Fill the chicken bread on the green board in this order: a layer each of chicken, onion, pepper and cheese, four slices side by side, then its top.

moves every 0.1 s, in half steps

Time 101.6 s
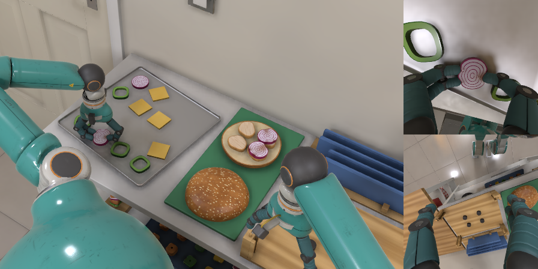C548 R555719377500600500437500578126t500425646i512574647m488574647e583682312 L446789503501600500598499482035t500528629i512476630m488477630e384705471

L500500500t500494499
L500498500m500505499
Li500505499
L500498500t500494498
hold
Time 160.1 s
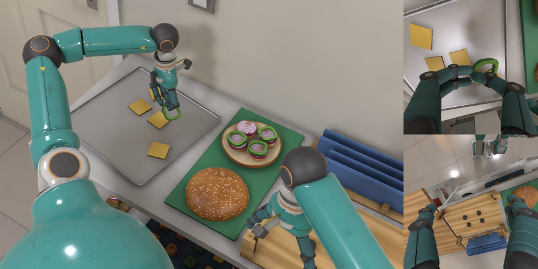C548 R555719377500600500437500578126t500425646i512574647m488574647e583682312 L495766517500600499556499417000t500511630i512495631m488494631e424708498

L603500485502476500500
L604500486500476500500
L604500486500474500500
L604500486500474498500e596502497
L604500486502476498500
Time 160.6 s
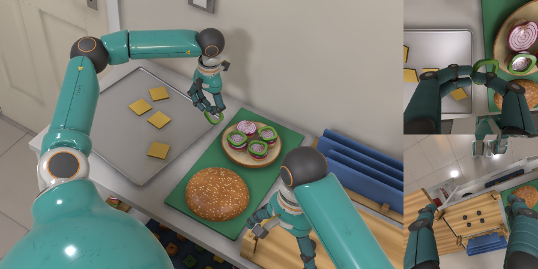C548 R555719377500600500437500578126t500425646i512574647m488574647e583682312 L523766514500600499574499433000t500511630i512495631m488494631e451710501

L602500487502478500500
L590508488500480500500
L572516490500484500500
L542526496
L515534503
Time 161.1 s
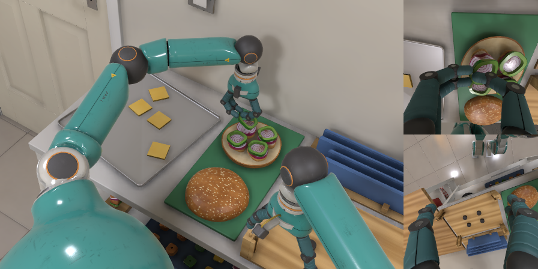C548 R556719377500600500437500578126t500425646i512574647m488574647e583682312 L545768511500600499584499446000t500511630i512495631m488494631e473713496

L501534504
L497526503
L496518501
L498512500
hold
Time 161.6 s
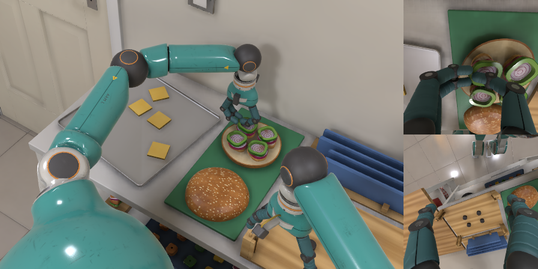C548 R555719377500600500437500578126t500425646i512574647m488574647e583682312 L545776512500600499584499446000t500510630i512495631m488494631e472716497

hold
L500500500
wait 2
Lt500500499i500498499m500498499
L500498500t500505500i500492500m500492500
L500496500t500508500i500488500m500489500
L500494500t500508500i500489500m500490500
